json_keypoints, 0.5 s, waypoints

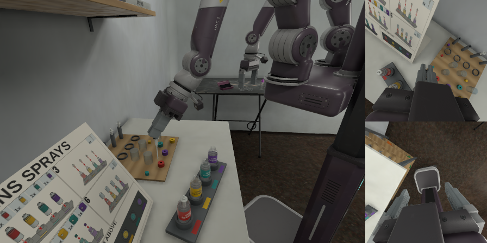R 349 -28 1019, 0 0 -100, 0 -100 0, 94. L 197 617 1023, 18 56 -81, 95 -30 1, 6. Base. Camera -230 824 1284, 73 -53 -44, -60 -80 -3
{"right": {"points": [349.3, -28.2, 1138.9, 349.0, 28.6, 1018.7, 348.9, -85.4, 1019.0]}, "left": {"points": [175.0, 550.1, 1119.9, 209.7, 613.0, 1022.8, 184.4, 620.9, 1022.6]}, "base": [0.0, 0.0, 0.000]}

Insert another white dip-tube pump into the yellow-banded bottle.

{"right": {"points": [348.5, -28.3, 1139.1, 348.4, 28.6, 1019.0, 348.4, -85.4, 1019.1]}, "left": {"points": [66.9, 502.3, 1118.2, 80.4, 571.4, 1020.3, 56.5, 571.9, 1020.3]}, "base": [0.0, 0.1, 0.000]}
